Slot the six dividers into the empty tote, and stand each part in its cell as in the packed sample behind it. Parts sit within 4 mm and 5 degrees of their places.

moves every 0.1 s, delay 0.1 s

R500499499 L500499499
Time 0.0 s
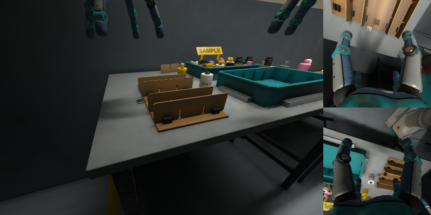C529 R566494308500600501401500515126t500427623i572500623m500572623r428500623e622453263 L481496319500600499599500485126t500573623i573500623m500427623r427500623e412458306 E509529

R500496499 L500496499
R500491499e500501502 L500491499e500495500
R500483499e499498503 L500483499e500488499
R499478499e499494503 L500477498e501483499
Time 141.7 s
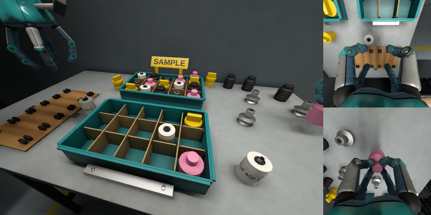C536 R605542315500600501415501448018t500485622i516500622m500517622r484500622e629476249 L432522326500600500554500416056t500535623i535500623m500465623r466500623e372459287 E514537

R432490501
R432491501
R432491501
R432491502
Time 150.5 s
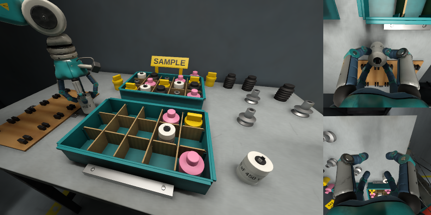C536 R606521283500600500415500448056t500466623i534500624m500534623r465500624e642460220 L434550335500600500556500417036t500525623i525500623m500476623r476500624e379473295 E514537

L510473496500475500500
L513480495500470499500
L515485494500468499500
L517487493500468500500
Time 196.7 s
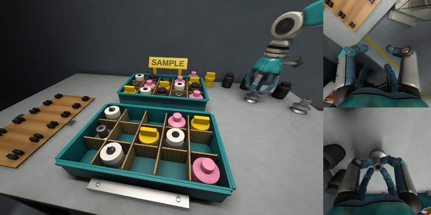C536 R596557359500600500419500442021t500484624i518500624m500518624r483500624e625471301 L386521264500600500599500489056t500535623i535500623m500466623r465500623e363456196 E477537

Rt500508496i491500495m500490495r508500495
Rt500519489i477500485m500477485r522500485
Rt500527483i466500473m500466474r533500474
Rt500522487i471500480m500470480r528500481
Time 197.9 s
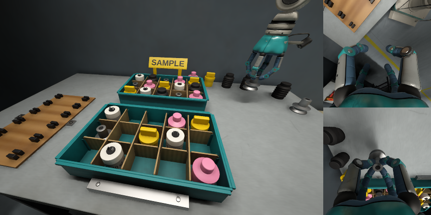C536 R579539352500600500419500442017t500486623i516500623m500517623r485500622e625463301 L386521264500600500599500489056t500535623i535500623m500466623r465500623e363456196 E477537

R439492473i465500472
R438494473500500500500t500526482
R438495472
R439495473
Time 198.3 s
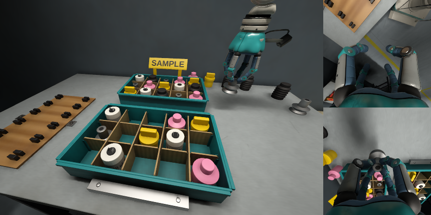C536 R553537340500600500419500441017t500486623i516500623m500517623r485500622e616467309 L386522264500600500599500489056t500535623i535500623m500466623r465500623e363456196 E477537

R439495473e462511526
R439495473e455509526
R438495472
R439496472
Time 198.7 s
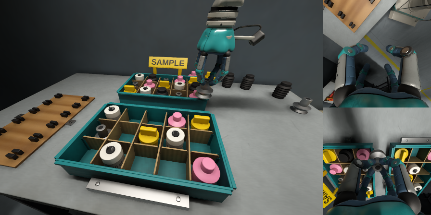C536 R526534328500600500419500442017t500486623i516500623m500517623r485500622e597470320 L386521264500600500599500489056t500535623i535500623m500466623r465500623e363456196 E477537

R440497473
R445498476
R453500479
R464503483
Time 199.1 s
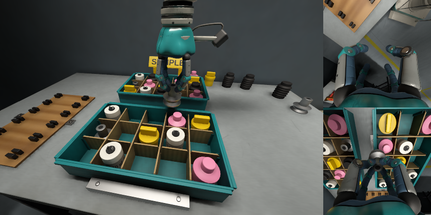C536 R503534318500600500419500442017t500486623i516500623m500517623r485500622e574475325 L386521264500600500599500489056t500535623i535500623m500466623r465500623e363456196 E477537

R474505487
R486505492
R494503497
R499501499
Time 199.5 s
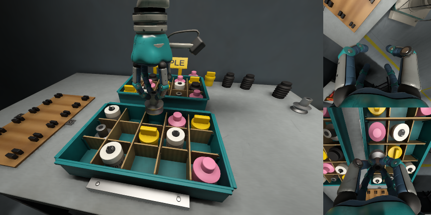C536 R495537315500600500419500442017t500486623i516500623m500517623r485500622e566477326 L386521264500600500599500489056t500535623i535500623m500466623r465500623e363456196 E477537

hold
hold
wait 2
R501511500
R502524501r534499474
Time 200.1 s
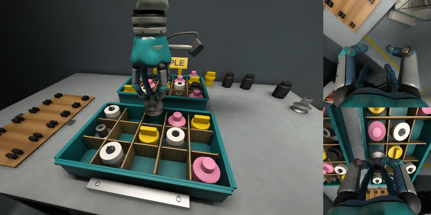C536 R495537315500600500419500442017t500486623i516500623m500517623r485500622e566479325 L386521264500600500599500489056t500535623i535500623m500466623r465500623e363456196 E477537

R502532500
R501533500501500500500
R500525499
R501515499
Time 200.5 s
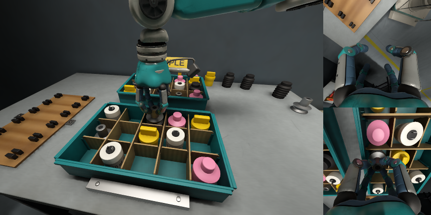C536 R495551315500600500419500442017t500486623i516500623m500517623r485500622e566486324 L386521264500600500599500489056t500535623i535500623m500466623r465500623e363456196 E477537

R501506499
hold
hold
hold
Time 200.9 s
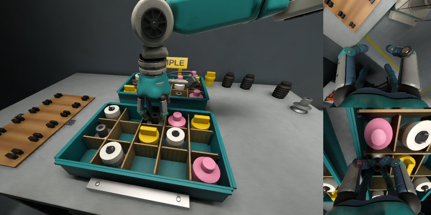C536 R495554315500600500419500442017t500486623i516500623m500517623r485500622e566487324 L386521264500600500599500489056t500535623i535500623m500466623r465500623e363456196 E477537

hold
R500499500t500514492i479500488m500479488r519500489
R499500500t500501500i499500500m500499500r501500500
Rt500499500i501500500m500501500r499500500
R500500499t500498500i502500500m500502500r498500500
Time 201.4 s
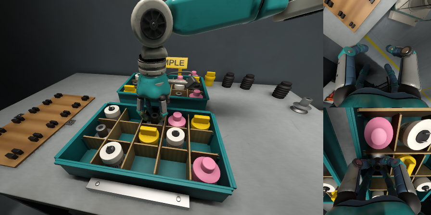C536 R495555315500600500419500442021t500484624i518500624m500519624r483500623e565488324 L386521264500600500599500489056t500535623i535500623m500466623r465500623e363456196 E477537

Rt500498499i502500499m500502499r498500499
hold
hold
Rm500499500r498500500
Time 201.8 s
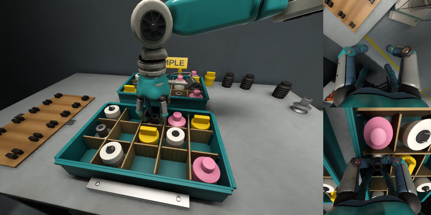C536 R495555315500600500419500442024t500482623i520500623m500520623r483500622e565488324 L386521264500600500599500489056t500535623i535500623m500466623r465500623e363456196 E477537

R501496500t500495500i503500500m500503500r493500500
R501486500t500486500i512500500m500512500r483500500e501491501
R504475500t500479500i520500500m500520500r471500500e504483503
R519469503t500477500i523500500m500523500r474500500
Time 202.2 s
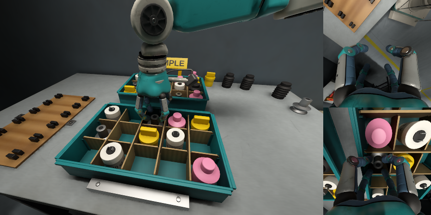C536 R496551315500600500419500442047t500469623i529500623m500530623r468500622e566485324 L386522264500600500599500489056t500535623i535500623m500466623r465500623e363456196 E477537

R538469506i517500500r485500500
R553477509t500492500r494500501
R562487509r499500501
R565494510
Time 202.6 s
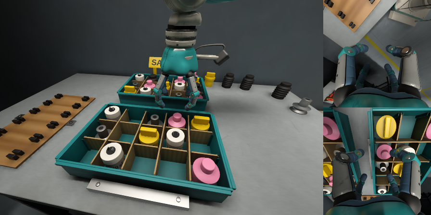C536 R516541319500600501419500442078t500454623i545500623m500545623r453500623e588477323 L386521264500600500599500489056t500535623i535500623m500466623r465500623e363456196 E477537

R565497510
R565498510
R565498510
R565498511
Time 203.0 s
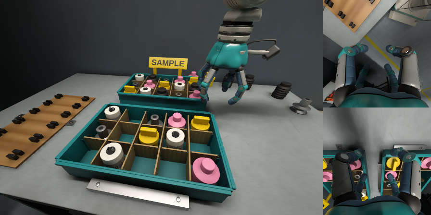C536 R544541324500600500419500442078t500454623i546500623m500546623r454500623e613469311 L386521264500600500599500489056t500535623i535500623m500466623r465500623e363456196 E477537

R565498511
R564498510
R564498511
R565498511
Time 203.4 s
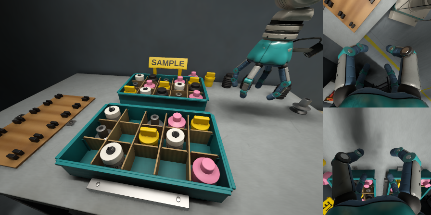C536 R569540328500600500419500442078t500454623i546500623m500546623r454500623e627462299 L386521264500600500599500489056t500535623i535500623m500466623r465500623e363456196 E477537

R565499510
R565499510
R565499511
R564499511499500500500
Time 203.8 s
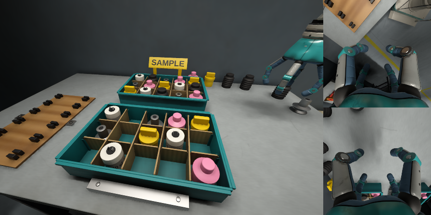C536 R600540334500600501419500442078t500454623i546500623m500546623r454500623e636451282 L386521264500600500599500489056t500535623i535500623m500466623r465500623e363456196 E477537

R562500510
R556502509
R548503507
R536505505
